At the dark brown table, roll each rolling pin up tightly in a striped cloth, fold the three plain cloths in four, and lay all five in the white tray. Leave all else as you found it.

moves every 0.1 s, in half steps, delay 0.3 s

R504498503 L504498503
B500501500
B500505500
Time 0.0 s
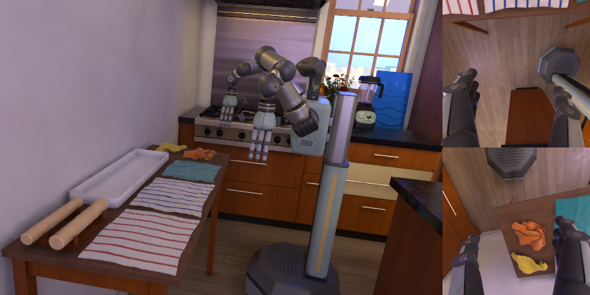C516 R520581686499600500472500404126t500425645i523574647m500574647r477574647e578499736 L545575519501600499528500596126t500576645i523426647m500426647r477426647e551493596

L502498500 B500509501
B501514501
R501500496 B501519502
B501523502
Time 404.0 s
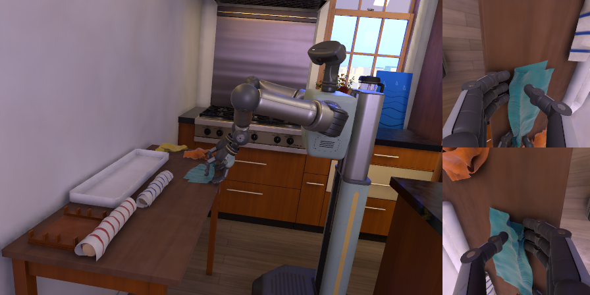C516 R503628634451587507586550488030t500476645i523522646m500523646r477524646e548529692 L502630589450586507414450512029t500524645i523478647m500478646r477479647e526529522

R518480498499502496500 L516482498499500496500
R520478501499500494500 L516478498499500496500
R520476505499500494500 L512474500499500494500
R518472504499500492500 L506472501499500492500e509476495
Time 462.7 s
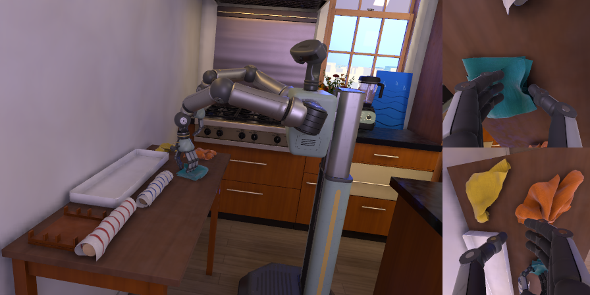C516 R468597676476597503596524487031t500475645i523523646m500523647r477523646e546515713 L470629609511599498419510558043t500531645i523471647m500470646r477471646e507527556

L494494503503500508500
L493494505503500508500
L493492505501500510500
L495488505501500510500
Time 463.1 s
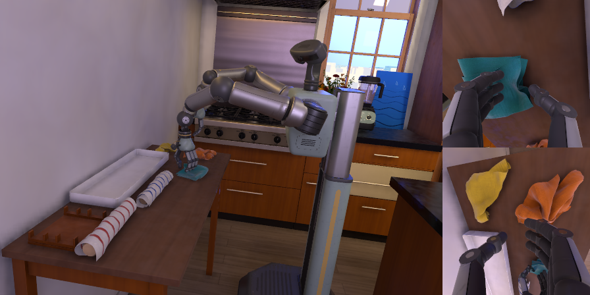C516 R468597676476597503596524487031t500475645i523523646m500523647r477523646e546515713 L468628610504600500419504558043t500531645i523471647m500470646r477471646e507526554

L495484505501500508500
L496474503501500508500
L500462502503500510500
L502444498502500514500
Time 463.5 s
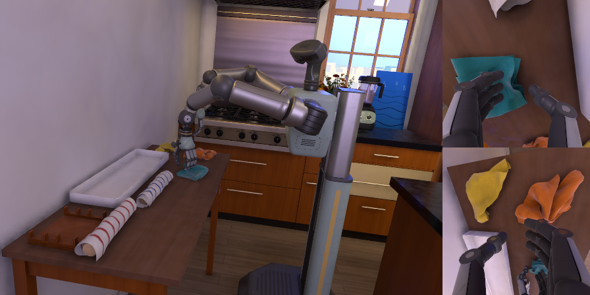C516 R468597676476597503596524487031t500475645i523523646m500523647r477523646e546515713 L466626612497600500418498558043t500531645i523471647m500470646r477471646e507524554

L504432497502500516500
L506426497504500519500
L509432495504500517500
L507458495501500510500
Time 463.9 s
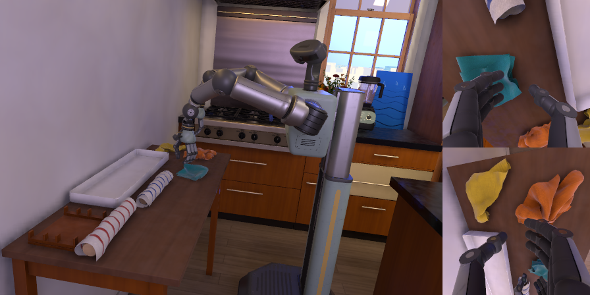C516 R468597676476597503596524487031t500475645i523523646m500523647r477523646e546515713 L466615612487599502419489558043t500531645i523470647m500470646r477471646e509517549

L502484498
hold
hold
hold
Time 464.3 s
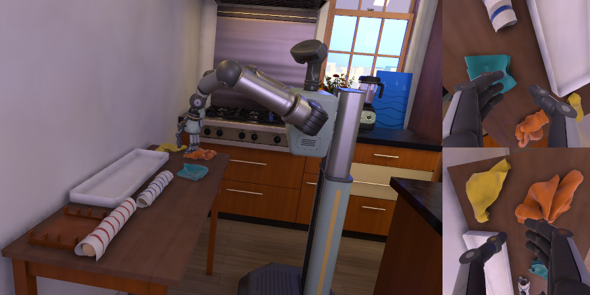C516 R468597676476597503596524487031t500475645i523523646m500523647r477523646e546515713 L466605612479598503420481558043t500531645i523470647m500470646r477471646e511511545

L504498497
L509514493503494496500
L515540490503484490500
L520556489502478486500e485536504
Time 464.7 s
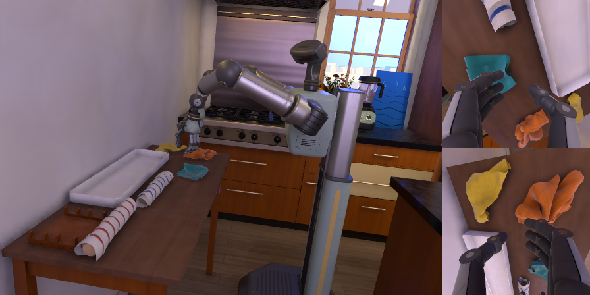C516 R468597676476597503596524487031t500475645i523523646m500523647r477523646e546515713 L466605612479598503420482558043t500531645i523470647m500470646r477471646e511511545

L522556487502478486500e487534506
L522550489502482488500
L519544490499484490500
L513538492499486490500
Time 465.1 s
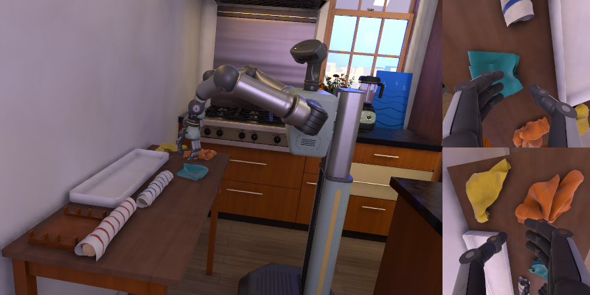C516 R468597676476597503596524487031t500475645i523523646m500523647r477523646e546515713 L470616610488599502412488545043t500531645i523470647m500470646r477471646e509517545

L511536493499488490500
L509532495499490492500
L511528495499490494500
L508524497501492496500
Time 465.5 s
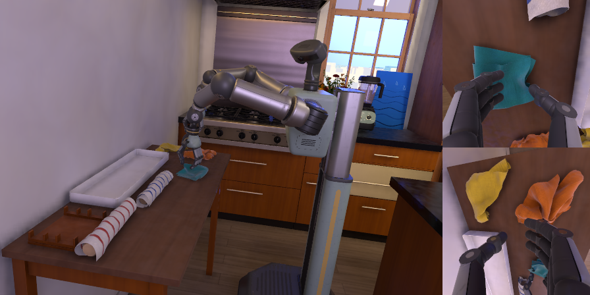C516 R468597676476597503596524487031t500475645i523523646m500523647r477523646e546515713 L473625608495600501407495536043t500531645i523470647m500470646r477471646e507524546

L506518497501494496500
L504512497
L502508498
hold
